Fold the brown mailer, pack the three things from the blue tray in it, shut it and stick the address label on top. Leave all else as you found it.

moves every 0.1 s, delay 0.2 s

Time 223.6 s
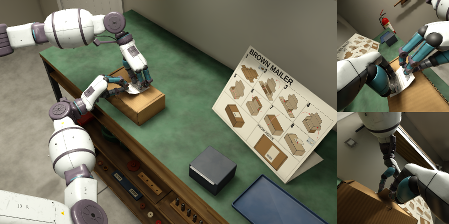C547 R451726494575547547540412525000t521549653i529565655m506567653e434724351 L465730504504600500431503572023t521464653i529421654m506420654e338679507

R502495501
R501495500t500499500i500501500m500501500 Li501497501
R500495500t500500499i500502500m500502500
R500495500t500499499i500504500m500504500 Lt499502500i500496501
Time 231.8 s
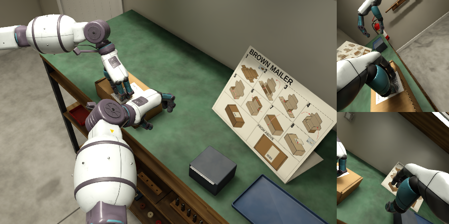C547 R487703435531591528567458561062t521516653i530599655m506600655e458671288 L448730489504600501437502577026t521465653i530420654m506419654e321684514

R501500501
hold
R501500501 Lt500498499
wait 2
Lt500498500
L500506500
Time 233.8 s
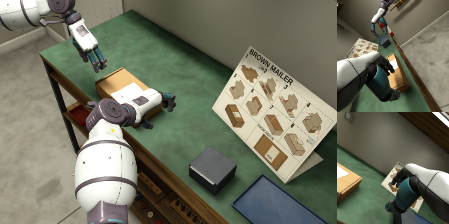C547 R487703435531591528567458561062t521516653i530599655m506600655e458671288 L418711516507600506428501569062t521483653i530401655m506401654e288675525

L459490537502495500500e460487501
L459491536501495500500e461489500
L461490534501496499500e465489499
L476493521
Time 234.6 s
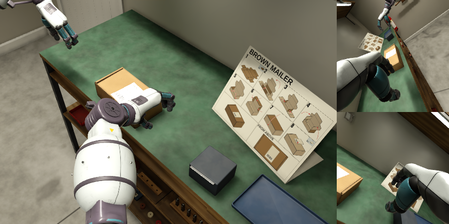C547 R486703435531591528567458561062t521516653i530599655m506600655e458671288 L389704541509599511421501561062t521483653i530401655m506401654e259667525

hold
L509504491499501500500t500495500i500504500m500503500
L528509474499503501500t500491500i500507500m500507500
R501501500 L543514461498505502500t500488500i500510500m500510500
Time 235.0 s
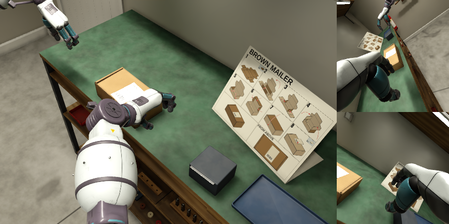C547 R487703435531591528567458561062t521516653i530599655m506600655e458671288 L389704541508599511421500561062t521483653i530401655m506401654e260666526

L548514458498505501500t500489500i500511500m500511500e543512500
L547514458498505501500t500491500i500511500m500511500e543510499
L544514458498505501500t500491500i500511500m500511500e545511497
L543515458498505501500t500492500i500506500m500505500e546513494
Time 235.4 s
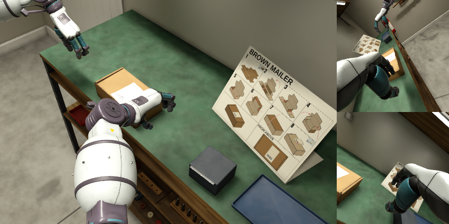C547 R487703435531591528567458561062t521516653i530599655m506600655e458671288 L404709527507599508425500566041t521472653i530411655m506411654e274671526

L545513459498505500500t500498500i500505500m500505500e547512492
L546514458498505500500t500498500e548511489
L545516458498505501500m500501500e548511487
L543515461498505501500t501493498i500505498m500502499e546510485
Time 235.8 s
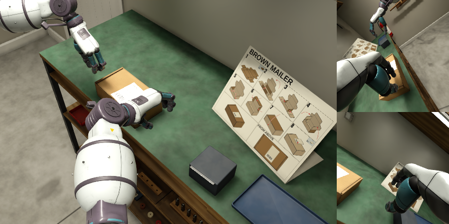C547 R487702435532591528567458561062t521516653i530599655m506600655e458671288 L424714509506600504430501571022t521463653i530421655m506420654e294676524

L537519465498504500500t500498500i500501500m500501500e541511485
L527519475499503500500t500498500i500502500m500501500
L513520487t500495499i500504499m500502499
L504520496t500501500i500499500m500499500
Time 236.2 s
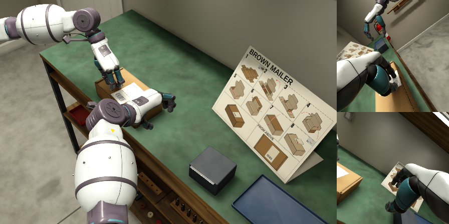C547 R487703435531591528567458561062t521516653i530599655m506600655e458671288 L442722492504600500435502576015t522459652i530425654m506423654e315681518

L500520500500500499500t500502501m500500501
L501515502m500499501
L502507502
L503505502
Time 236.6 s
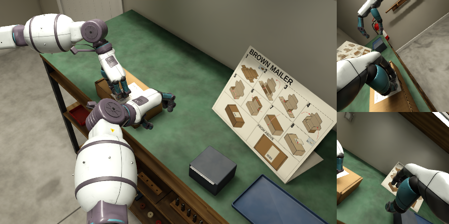C547 R487703435531591528567458561062t521516653i530599655m506600655e458671288 L446730489504600500436502577015t522459653i530425654m506423654e318685515

L504505504t498502500
L504505504
Lt495502500
hold
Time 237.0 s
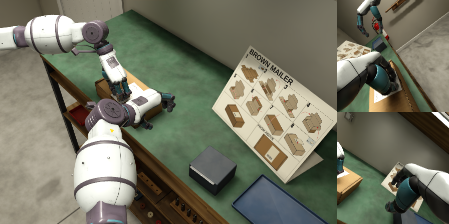C547 R487703435531591528567458561062t521516653i530599655m506600655e458671288 L447731489504600501436502577016t525460653i530424654m506423654e320685514

Lt494502500
Lt494502500
Lt493502501i500499501
Li500498501
L500502502t494503501
L501498502
L501493502
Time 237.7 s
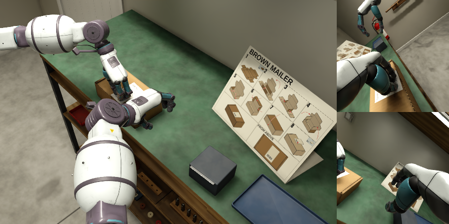C547 R487703435531591528567458561062t521516653i530599655m506600655e458671288 L447731490504600500436502577016t521460653i530424655m506423654e320685514

L500488501t501501500
L499488500t504499500i500501500
Li500501499
hold
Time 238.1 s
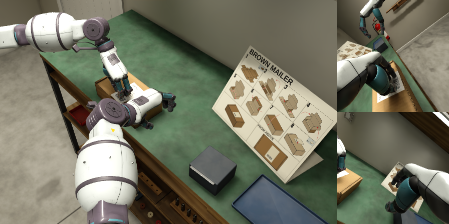C547 R487703435531591528567458561062t521516653i530599655m506600655e458671288 L447727490504600500436502577020t518463654i530422655m506423654e320684514

hold
Lt501499499
L502502497
L506506491
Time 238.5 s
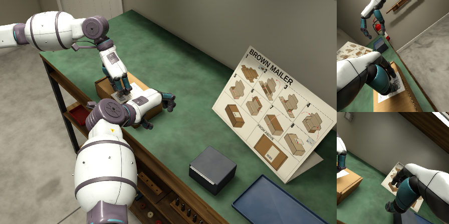C547 R487703435531591528567458561062t521516653i530599655m506600655e458671288 L447727490504600500436502577018t521462654i530423654m506423654e320683515

L508509489e507502496
L506510492e504502497
L503509497e501502498
L501508501
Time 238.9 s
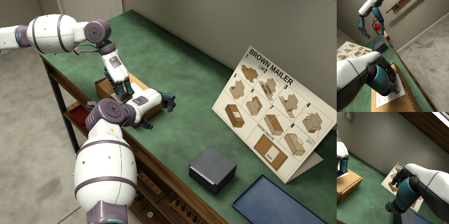C547 R487703435531591528567458561062t521516653i530599655m506600655e458671288 L450729487504600500436502577017t521461653i530423654m506423654e322684513

L502506503
L503507503t499501501
L503507502
hold
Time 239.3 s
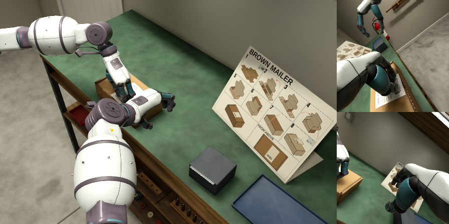C547 R486703435531591528567458561062t521516653i530599655m506600655e458671288 L450731487504600500436502577016t523460653i530424654m506423654e323684513

Lt496502501
Lt495502500
L501508502t494502500
L501502502
L501491502t493502500
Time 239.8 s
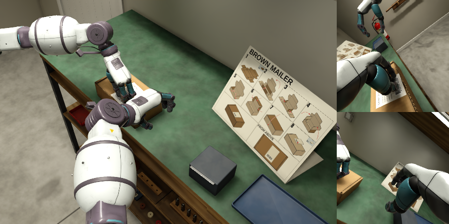C547 R486703435531591528567458561062t521516653i530599655m506600655e458671288 L451731487503600501436502577017t524460653i530424654m506423654e324684513

L501480502
L500473501t501500500
L499479499t503499500
L500490499
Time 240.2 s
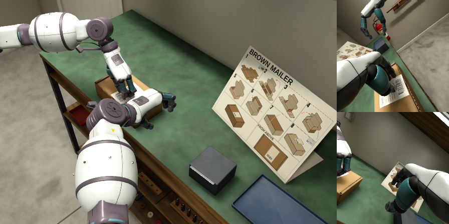C547 R487703436531591528567458561062t521516653i530599655m506600655e458671288 L451725488504600500436502577018t518462653i530424654m506423654e324683513

hold
hold
hold
L479494517501498499500t501504500i500496500m500496500
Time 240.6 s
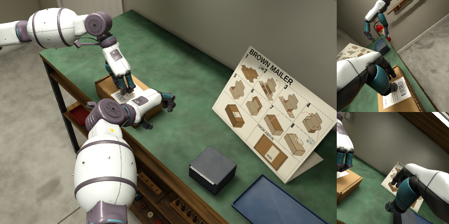C547 R487703435531591528567458561062t521516653i530599655m506600655e458671288 L451721488504600500436502577017t521461653i530424654m506423654e324681514

L459488534502496499500t501507500i500492500m500493500e454493520
L449486544502495499500t500510500i500490500m500490500e445490522
L450486543501495499500t500511500i500489500m500489500e447491517
L452487542501495499500t500512500i500489500m500489500e447491513
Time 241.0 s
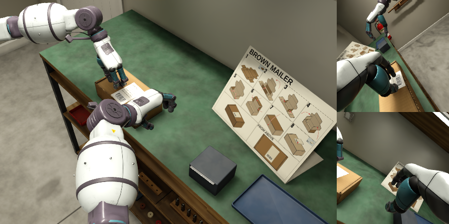C547 R487703435531591528567458561062t521516653i530599655m506600655e458671288 L441718497505600503433501574027t522466653i530418654m506418654e315679518

L453487541502495499500t500512500i500489500m500489500e449490511
L452488541502495500500t500509500i500491500m500491500e450490509
L451487541502495500500e452489506
L452486542502495499500m500498500e453487504
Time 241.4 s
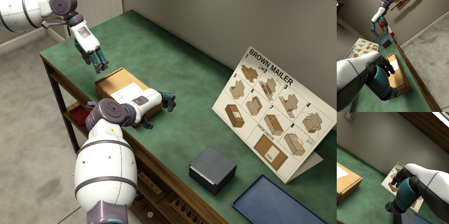C547 R487703435531591528567458561062t521516653i530599655m506600655e458671288 L420712515507600506428501569055t521480653i530404654m506404655e292675524

L452486542501496499500e454486502
L452489541501496500500e456487500
L456487539502495500500
L473493524
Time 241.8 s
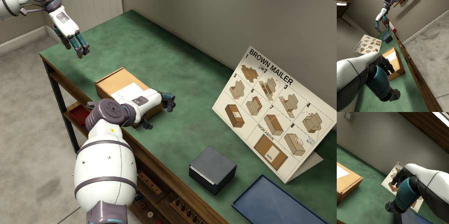C547 R487703435531591528567458562062t521516653i530599655m506600655e458671288 L399706533509599509423501564062t521483653i530401654m506401655e271670526

L491498508
L501501500
hold
hold
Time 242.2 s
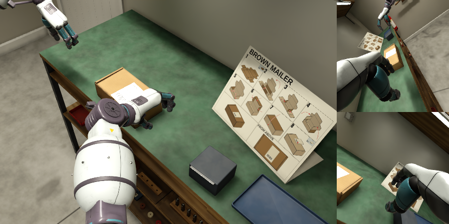C547 R487703435531591528567458561062t521516653i530599655m506600655e458671288 L389704542509599511421500561062t521483653i530401654m506401655e260667525

hold
L498499500
hold
hold
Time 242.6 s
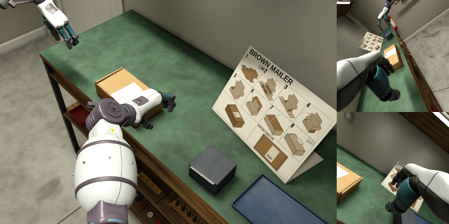C547 R487703435531591528567458561062t521516653i530599655m506600655e458671288 L389704542508599511421500561062t521483653i530401654m506401655e260667526

hold
L500500500
hold
hold
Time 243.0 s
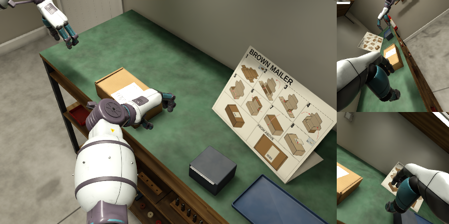C547 R487703435531591528567458561062t521516653i530599655m506600655e458671288 L389704542508599511421500561062t521483653i530401654m506401655e260667526

hold
hold
hold
hold
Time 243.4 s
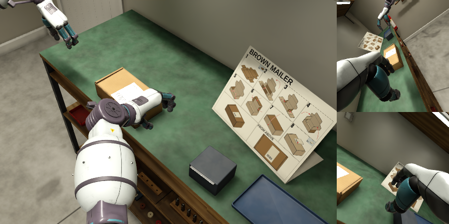C547 R487703435531591528567458561062t521516653i530599655m506600655e458671288 L389704542508599511421500561062t521483653i530401654m506401655e260667526

hold
hold
hold
hold
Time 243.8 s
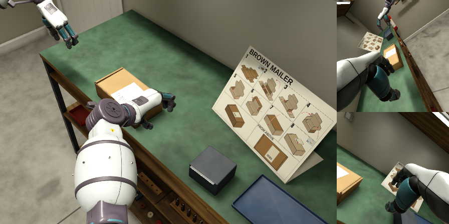C547 R487703435531591528567458561062t521516653i530599655m506600655e458671288 L389704542508599511421500561062t521483653i530401654m506401655e260667526

done
